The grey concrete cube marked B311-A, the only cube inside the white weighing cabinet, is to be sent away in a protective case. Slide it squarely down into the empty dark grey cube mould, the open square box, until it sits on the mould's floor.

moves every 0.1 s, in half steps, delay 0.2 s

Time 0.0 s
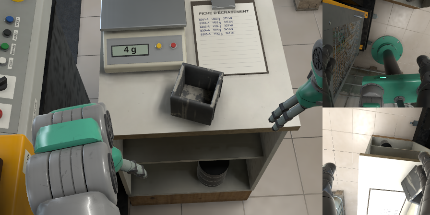C561 R577711355500600500402500479126t500425646i512574647m488574647e583622295 L465692310500600500598500521126t500575645i512426647m488426647e477614249

hold
R493510498501500502500
R480526497501502504500
R465546496502502506500
R452564498505502506500
R443576497506502508500
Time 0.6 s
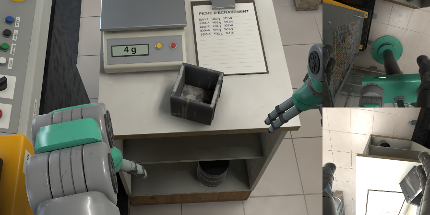C561 R574715354498600500402498480126t500425646i512574647m488574647e583623295 L465692310500600500598500521126t500575645i512426647m488426647e477614249

R438582496507500510500
R438586493509498509500
R438586493510498507500
R438586493510498507500
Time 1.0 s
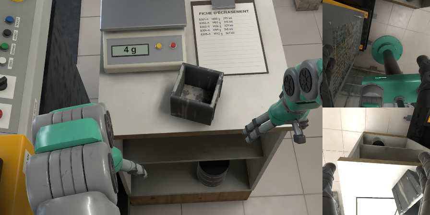C561 R562732354493600504402494480126t500425646i512574647m488574647e578629297 L465692310500600500598500521126t500575645i512426647m488426647e477614249

R438586493511498509500
R440590492513498508500
R440590492515496507500
R440590492516494505500
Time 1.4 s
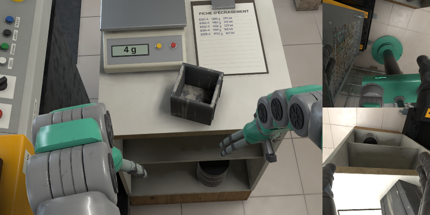C561 R549750353488599511403491478126t500425646i512574647m488574647e572637301 L465692310500600500598500521126t500575645i512426647m488426647e477614249

R439588495518494504500
R439590498520494503500
R438588503521494505500
R437588509524494505500
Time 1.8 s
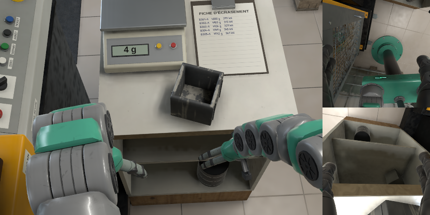C561 R536769352485597521404491474126t500425646i512574647m488574647e562648305 L465692310500600500598500521126t500575645i512426647m488426647e477614249

R435588513526492506500
R433580524529492506500
R433576534530492508500e435588523
R433570544532492506500e437590526
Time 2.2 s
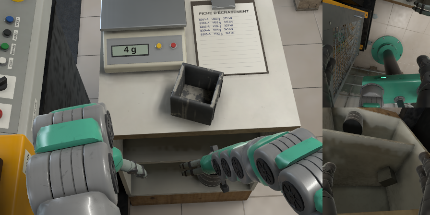C561 R523788355481591536406493467126t500425646i512574647m488574647e549663309 L465692310500600500598500521126t500575645i512426647m488426647e477614249

R433566551532494506500e436594524
R435560560530496508500e437596522
R438560565530496508500
R440554571531496509500
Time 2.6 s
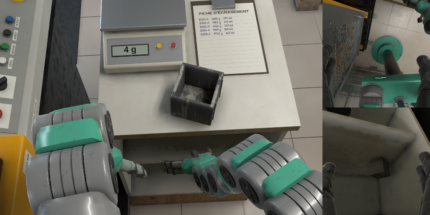C561 R509802365476582552407497462126t500425646i512574647m488574647e534681315 L465692310500600500598500521126t500575645i512426647m488426647e477614249

R444552573530498510500
R446552579529500509500
R450548584529502509500
R458548585527502510500
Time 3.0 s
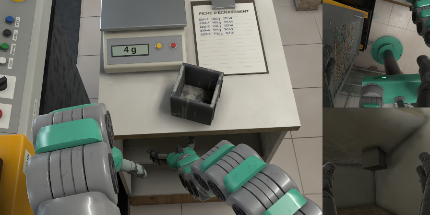C561 R496813381471568567408500460126t500425646i512574647m488574647e523701320 L465692310500600500598500521126t500575645i512426647m488426647e477614249

R462546590525504511500
R468542588525504511500
R477540584524504509500
R484530573521504509500
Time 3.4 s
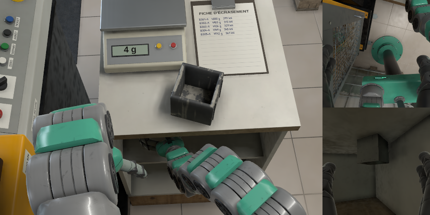C561 R487823400469554578407501463126t500425646i512574647m488574647e517722327 L465692310500600500598500521126t500575645i512426647m488426647e477614249

R490520557516504508500
R495516534509502506500
hold
hold
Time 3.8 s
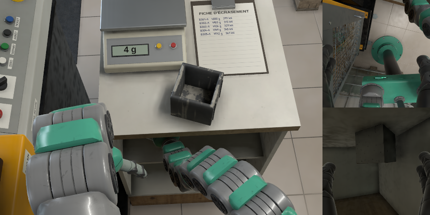C561 R485829414469543585406500466126t500425646i512574647m488574647e517739333 L465692310500600500598500521126t500575645i512426647m488426647e477614249

hold
R500500503
R501502512504496502500
R501504522507492502500
R502508530508486504500
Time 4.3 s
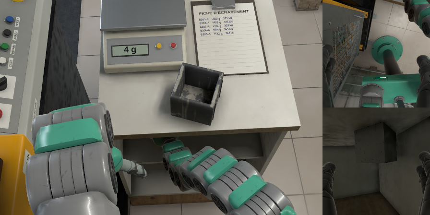C561 R484829415469541586406500466126t500425646i512574647m488574647e518741334 L465692310500600500598500521126t500575645i512426647m488426647e477614249

R501510539510482507500
R501510552513478508500
R496510562516478508500
R490516564513480508500
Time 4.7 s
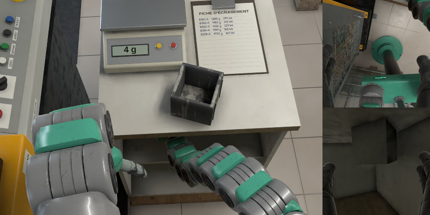C561 R484830421460535585409500458126t500425646i512574647m488574647e525748339 L465692310500600500598500521126t500575645i512426647m488426647e477614249

R481512566510482507500
R480514557507488502500
R480510547504494502500
R481510531
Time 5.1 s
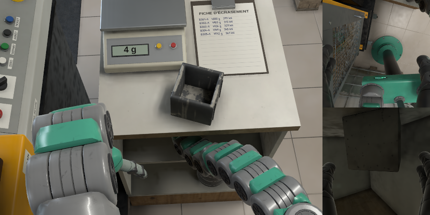C561 R481833434448526581416500446126t500425646i512574647m488574647e537763347 L465692310500600500598500521126t500575645i512426647m488426647e477614249

R488506524
R491504511
hold
hold
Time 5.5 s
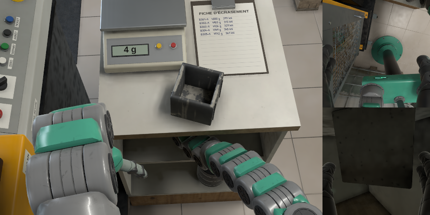C561 R477835442445524580417500444126t500425646i512574647m488574647e539772349 L465692310500600500598500521126t500575645i512426647m488426647e477614249

R500498503
Rt500503500i500497500m500497500 Lt500497500i500503500m500503500
Rt500505500i500495500m500495500 Lt500495500i500505500m500505500
R502498499t500505500 Lt500495500i500505500m500505500
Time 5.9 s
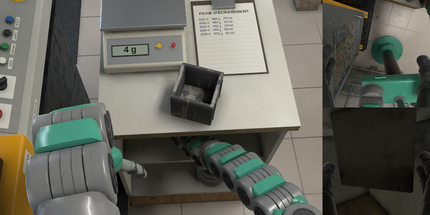C561 R477835442445524580417500444126t500425646i512574647m488574647e539773349 L465692310500600500598500521126t500575645i512426647m488426647e477614249

Rt500504500i500496500m500496500 Lt500496501i500503501m500503501
R500500500t500504500i500496500m500496500 Lt500488503i500509502m500509502
Ri500496500m500496500 Lt500499500i500502500m500502500
Rt500503500i500496500m500496500 Lt500493501i500506501m500506501
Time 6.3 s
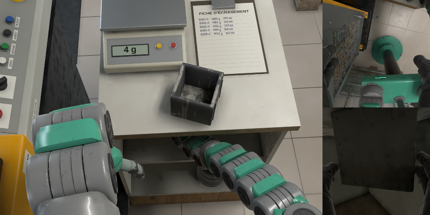C561 R477835442445524580417500444120t500431646i512568647m488568647e539773349 L465692310500600500598500521121t500569646i512432647m488432647e477614249

Rt500503500i500496500m500496500 Lt500506498i500496499m500496499
Ri500496500m500496500 Li500496499m500496499
Rt500503500i500496500m500496500
Rt500503500i500496500m500501500 Lt500502499
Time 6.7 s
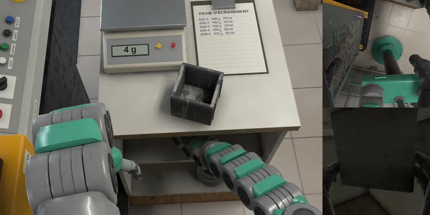C561 R477835442445524580417500444110t500435646i512562647m488562647e539773349 L465692310500600500598500521110t500564647i512436648m488436648e477614249

Rt500503500i500496500
Rt500499500i500501500m500499500
Rt500510501i500491501m500489501
Rt500523501i500481501m500480501
Rt500532500i500474501m500474501
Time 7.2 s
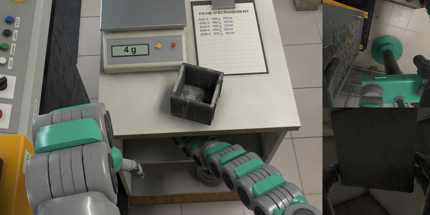C561 R477835442445524580417500444106t500438646i512560647m488562647e539773349 L465692310500600500598500521119t500569645i512433647m488433647e477614249

Ri500474501
Rt500530499i500472500m500472501
R498500501
hold
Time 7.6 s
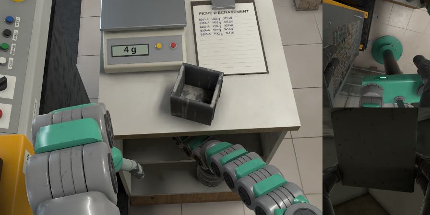C561 R477835443445524580418500443100t500443646i512559647m488560647e540773349 L465692310500600500598500521119t500569645i512433647m488433647e477614249

R499500498
hold
R497500500 L501502502
L506518508504504499500
R499500498 L510538517508508501500
L516560525514512502500
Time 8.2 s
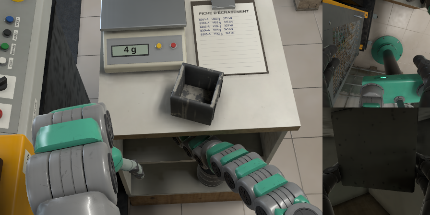C561 R477835443444524580418500443100t500443646i512559647m488560647e540774349 L465692310500600500598500521119t500569645i512433647m488433647e477614249

R497500500 L521578532517514503500
L524590532520516503500
R499500498 L522598531522516503500
L520600530524516505500
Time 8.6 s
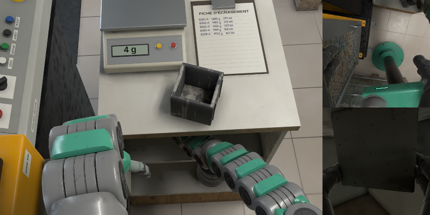C561 R477835443444524580418500443100t500443646i512559647m488560647e540774349 L468703315499600508599500513119t500569645i512432647m488432647e478617249

R497500500 L518602529524516505500
L516604525523516508500
R500500497 L513604525523516508500
R513500491 L510604527526518508500
